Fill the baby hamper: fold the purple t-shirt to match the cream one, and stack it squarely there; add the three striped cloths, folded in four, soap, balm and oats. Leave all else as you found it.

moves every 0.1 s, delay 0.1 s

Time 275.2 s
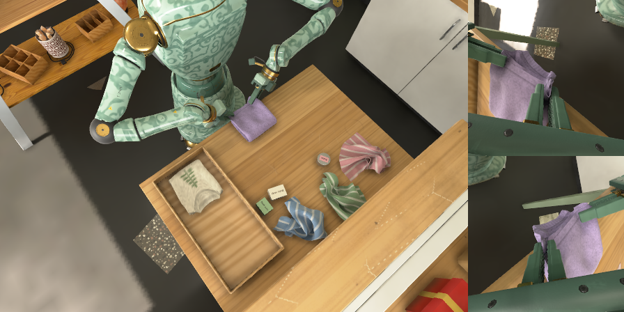C571 R494757381558574534564433537007e393706341 L514757396453574451551568553008e590707475

hold
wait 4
R500496500503500501500 L501498500503499503500
R500492499507500502500 L502493500505499506500
R501489498509500503500 L502489499506499508500
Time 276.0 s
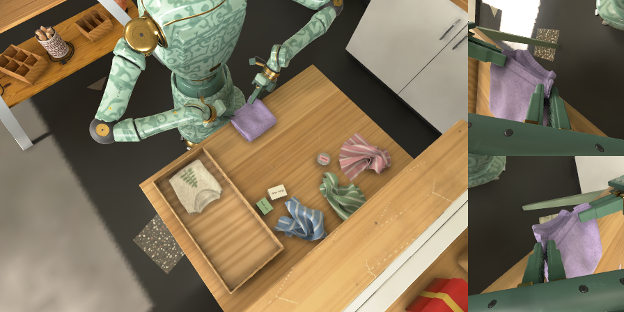C571 R494756381557574536565432535007e393706341 L514756396451573452549568555008e590707475

R501488498509500503500 L502487499506499508500
R502487499510501503500 L503488499506499509500
R502487498512502503500 L502489499506498511500
R501488498513502502500 L502488498506498512500
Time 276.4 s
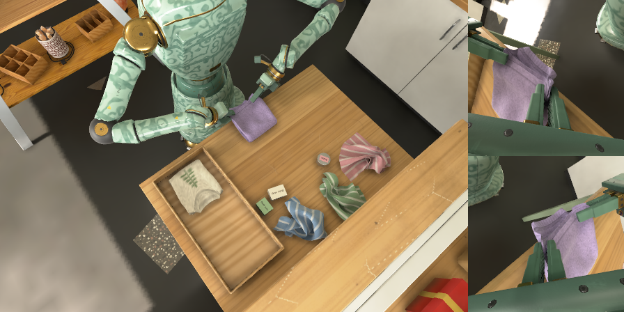C571 R495751380554570546568431524007e394704340 L515751396442570458539569561008e591704476

R501488497513502502500 L502488497506498512500
R501489497513502503500 L503488497506497511500
R502488497513502503500 L503488497505497511500
R502488497513502503500 L503489497505498512500
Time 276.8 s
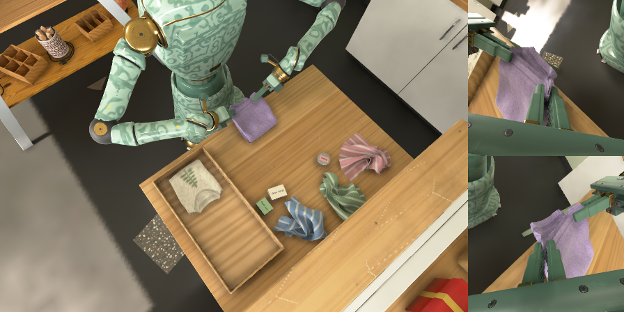C571 R496745378553561559572431506007e394704340 L516745394431562462523569569008e591704477

R502488497512502503500 L503489497506498512500
R502488497512502503500 L503488497506497512500
R503487496513503502500 L502487497506497512500
R503487496513504503500 L503487496506496511500
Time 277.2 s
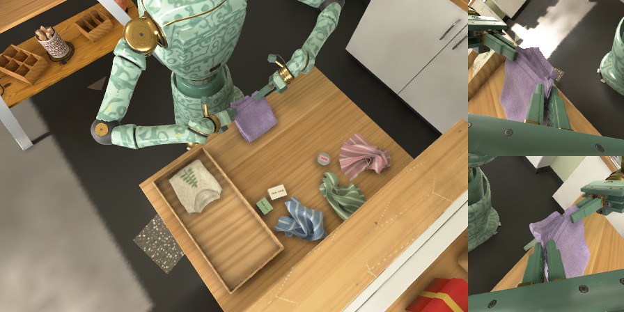C571 R497741377553553566575434493007e395705340 L517741393423553464510566575008e591705478

R503487495513506503500 L503487496506494512500
R503486495513506503500 L504487496506493512500
R503486495514506503500 L504487496506493512500
R504486496514507504500e499499500 L504486495507494512500
